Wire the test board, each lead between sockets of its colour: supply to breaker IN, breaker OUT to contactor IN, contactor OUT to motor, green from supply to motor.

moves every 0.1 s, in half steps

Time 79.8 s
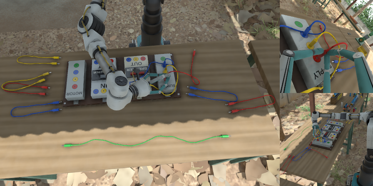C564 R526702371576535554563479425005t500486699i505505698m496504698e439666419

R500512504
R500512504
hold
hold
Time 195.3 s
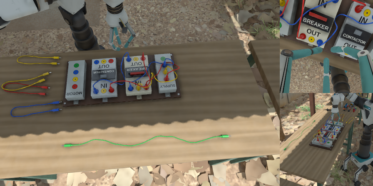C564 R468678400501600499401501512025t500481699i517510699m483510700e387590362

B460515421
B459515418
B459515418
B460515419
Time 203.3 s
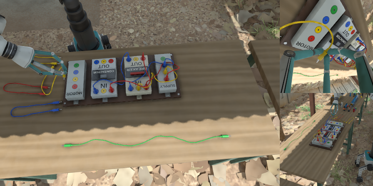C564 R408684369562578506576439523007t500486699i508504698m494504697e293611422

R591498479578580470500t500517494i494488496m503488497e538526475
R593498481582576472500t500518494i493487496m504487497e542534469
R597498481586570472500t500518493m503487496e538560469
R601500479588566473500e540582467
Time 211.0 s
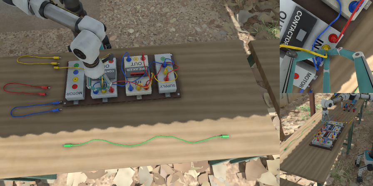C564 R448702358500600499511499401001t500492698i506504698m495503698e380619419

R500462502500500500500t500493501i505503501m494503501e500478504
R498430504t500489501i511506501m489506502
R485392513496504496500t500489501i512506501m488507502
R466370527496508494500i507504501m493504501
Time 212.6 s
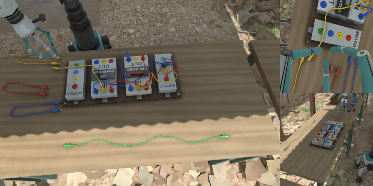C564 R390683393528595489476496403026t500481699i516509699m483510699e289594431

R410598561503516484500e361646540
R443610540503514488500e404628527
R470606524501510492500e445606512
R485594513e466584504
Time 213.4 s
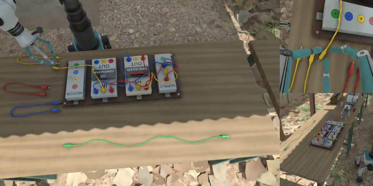C564 R380706399534593488468500405026t500481699i516509699m483510699e270621436

hold
hold
R500502502
R498516498502500502500
R498534494502498506500
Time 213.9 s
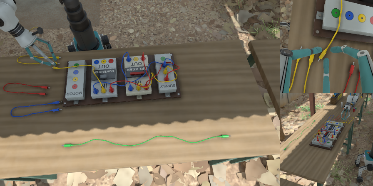C564 R380707399534593488468500405026t500481699i516509699m483510699e270621436

R497550492503498508500
R497556490503498510500
R498552494e513526485
R500542498e507526489
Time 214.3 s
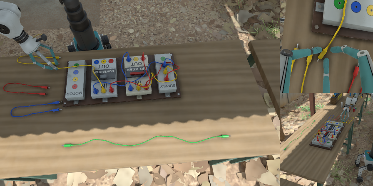C564 R379716398530595490469500405026t500481699i516509699m483510699e273623433

R500530502e500526496
R500520502
hold
hold
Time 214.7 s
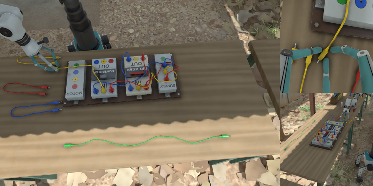C564 R379719398530595490469500405025t500481699i516509699m484509699e273626432

hold
Rt500502500i498499500m502500501
Rt500504500i496498500m503499501
Rt500504500i496498500m503498500
Rt500504500i496498500m504497500
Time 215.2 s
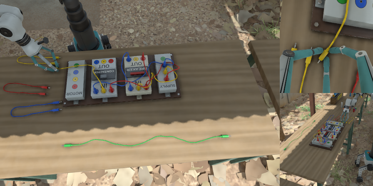C564 R379719397530595490469500405018t500484699i513507699m487508699e273626432

Rt500504500i496498500m504497500
Rt500501500i496497500
Rt500499500i500499500m499500500
Rt500506498i494496497m506496497
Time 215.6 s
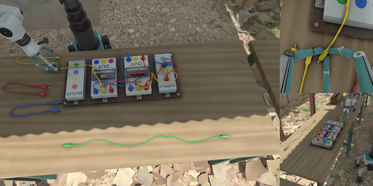C564 R379719397530595490469500405014t500485700i510506700m489507700e273626432

Rt500513495i487493494m513492494
Rt500517494i482490492m518489492
Ri485489493m514489494
Ri487488494m510489495
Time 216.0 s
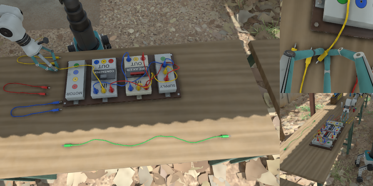C564 R379719397530595490469500405006t500487699i506506698m495506697e273626432

Ri487488494
Ri488487494m509489495
hold
hold
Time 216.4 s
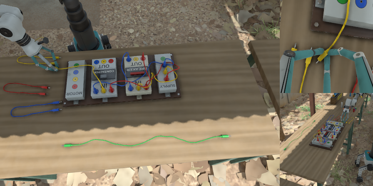C564 R379719397530595490469500405006t500487699i506505698m495505697e273626432

R502470502m509488495
R502440502500498500500
R502396500502494496500i489486494m508488495
R506368502503488492500
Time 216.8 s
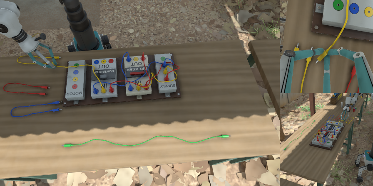C564 R379710397531595491471501404006t500487699i506505698m494505697e272624433

R524354502505482486500e488458521
R551358506505476482500e504458506
R589384510504470476500e531458484
R621416511504466474500e553470462
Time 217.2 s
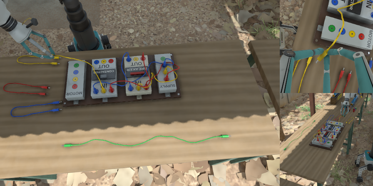C564 R387690398541591497483505402006t500487699i506505698m494504697e272617434

R645450513504464470500i491486494m507488496e568482449
R655472515503464466500e578498442
R659486514503464464500e582508442
R659492514501464460500
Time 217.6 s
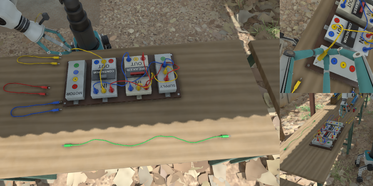C564 R412685400555583508503508400006t500486699i506504698m494504698e284615426

R661496514499464458500
R661498514497464456500i491486494m506488496
R661498514495466454500e592562447
R662498516495468454500e597570451
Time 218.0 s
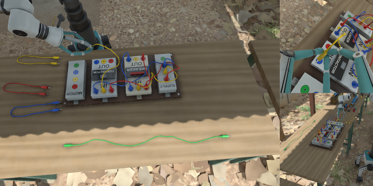C564 R437684402569569519524503403006t500486699i506504698m494504698e298621417

R662498516493470454500t500517494i492486495m505488497e601574456
R662498516493474454500e606584462
R664498516491476457500e614592468
R664502516491480459500e619598475
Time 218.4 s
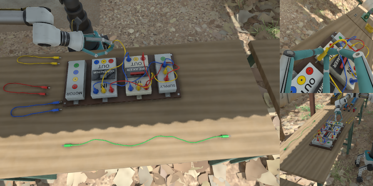C564 R459683404579555527536494407006t500486699i506504698m494503698e315632410

R664512518491482461500e627604485
R658526517491484465500e624608497
R625554515494488470500e605612506
R587576512494492476500e575612515
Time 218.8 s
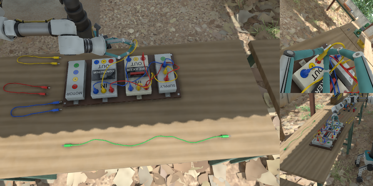C564 R486687406585540533543481412006t500486699i506504698m494503698e334647408

R549584506497496484500i484491493m515492493e543596517
R522574504e521572514
R508552505
hold
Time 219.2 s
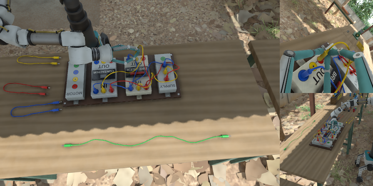C564 R490697406587536534543478413006t500487699i505505698m496505698e340659410

hold
hold
hold
hold
R506504498
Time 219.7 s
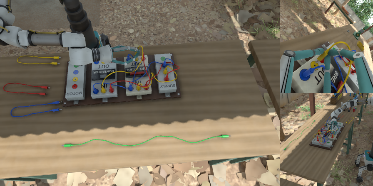C564 R490698406587536534543478413006t500487699i505506698m496505698e340660410

R510508495
R512512495
R508512497
hold
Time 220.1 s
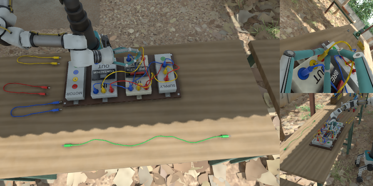C564 R491700405587536534543478413006t500487699i505506698m496505698e342661410

R502504502
hold
hold
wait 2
R500504502502502502500
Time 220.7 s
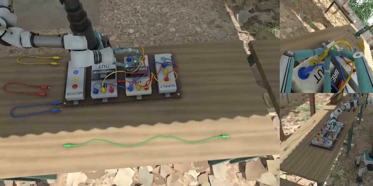C564 R491701405587536534543478413006t500487699i505506698m496505698e342662410

R500508502
R500510502502504502500
R500510502
R494506500
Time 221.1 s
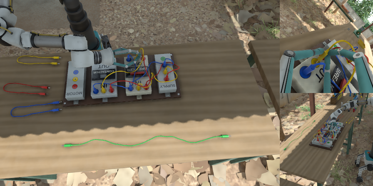C564 R491702405587536533542479412006t500487699i505506698m496505698e342662410

R488500499
R482500495
R480500495
R484504495
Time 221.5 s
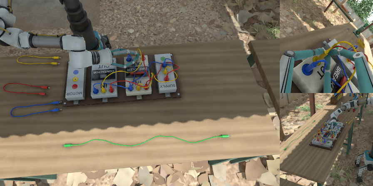C564 R489702404587536533542479411006t500487699i505506698m496506698e340662410

R488506497
R494508498
R498510498
R500510500t500510497m513491494
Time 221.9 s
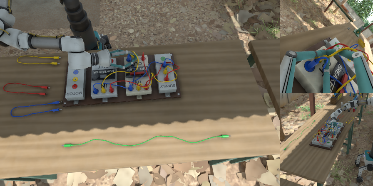C564 R487703404587536533542479411000t500494696i505502698m497503697e338663411

R500508502t500508498i487493494m511493495
Rt500493503i501502502m497501502
Ri499500502m500500502
Rt500494502m500499502
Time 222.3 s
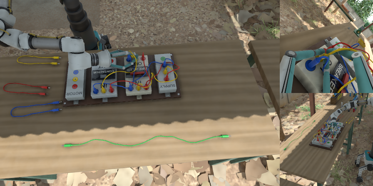C564 R487704404587536533542479411003t500488699i507503700m496503699e338664411

Ri495498500m502498501
R502500504i494498499m504497500
Ri493498499m505497500
Rt500502499i495499498m504498498
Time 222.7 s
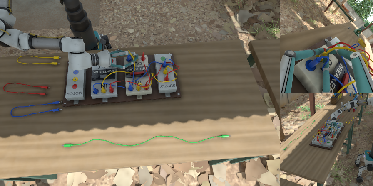C564 R487705404587536533542479411002t500487700i506501701m497502701e338664411

Rt500508497i487495494m511494494
R498492502t500509497i486494494m512493494
R490476499498500502500t500503499i493499496m504498497
R484456497497500510500t500494501i505506499m493505499
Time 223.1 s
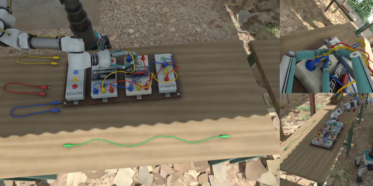C564 R487703404587537533542479411000t500491698i506500699m496501699e338663411

R490442499488500529500t500490502i511509500m487509500
R500434504481498545500t500491501m487509500
R511438507474500560500i507505501m492505501e571318485
R517444509473500568500i502502500m498501500e596320501
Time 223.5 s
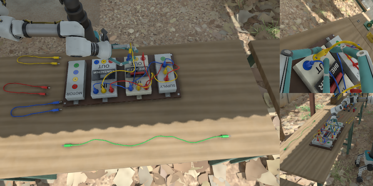C564 R486697404579554530546481413025t500481699i516509700m483510699e341645407

R521450511471502572500e618332519
R523456512471502572500e637354538
R525460518469502572500e650376555
R528466524469500572500e662396574
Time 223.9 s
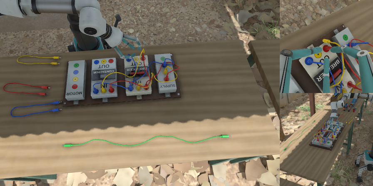C564 R487692404553582521552488415025t500481699i516509700m483510699e360621411

R530474530469500572500e675422591
R533480536471500572500e687448611
R535486542471502568500
R531490544474502560500
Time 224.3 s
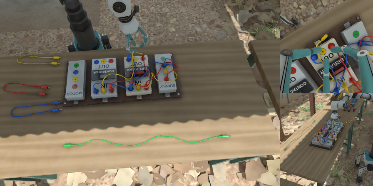C564 R490690408514599506555497416025t500481699i516510700m483510699e387611425

R523492536481500542500
hold
R503496510495500510500
hold
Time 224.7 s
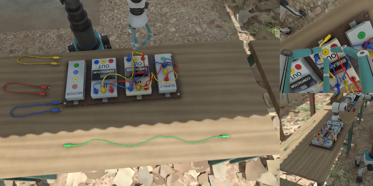C564 R492689411500600500555500417025t500481699i516510700m483510699e402612437

hold
hold
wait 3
R496500502
hold
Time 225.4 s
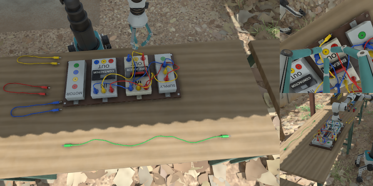C564 R492689411500600500555500417025t500481699i516510700m483510699e403612438

hold
R498498502
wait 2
R498478502
R498458502
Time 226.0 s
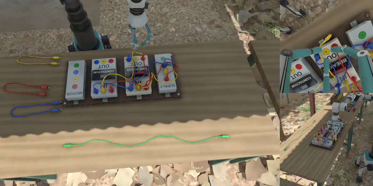C564 R491689411500600500555500416025t500481699i516510700m483510699e403612437

R498444502
R498444504
R498460504
hold
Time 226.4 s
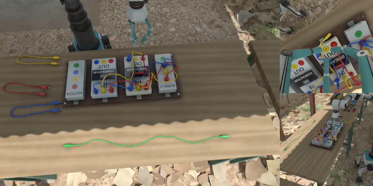C564 R491682411500600500555500417025t500481699i516510700m483510699e403609439

hold
hold
R500496502
hold
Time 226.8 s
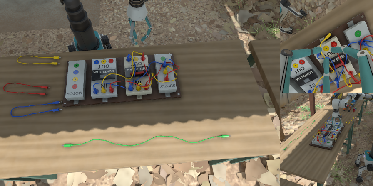C564 R491681411500600500555500416025t500481699i516510700m483510699e403609439

hold
hold
B501500500
B508502500
B521505499
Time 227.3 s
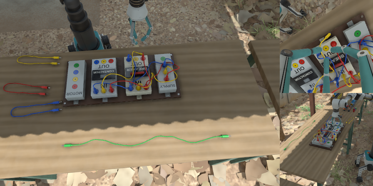C564 R492680411500600500555500417025t500481699i516510700m483510699e404609438

B536509498
R504504498 B549512497
B557514497
B560515497
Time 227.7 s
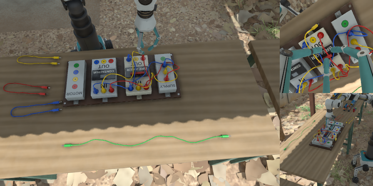C564 R501681394500600500554500416025t500481699i516510700m483510699e414609423

B557514498
B550512498
B538509498
B524505498
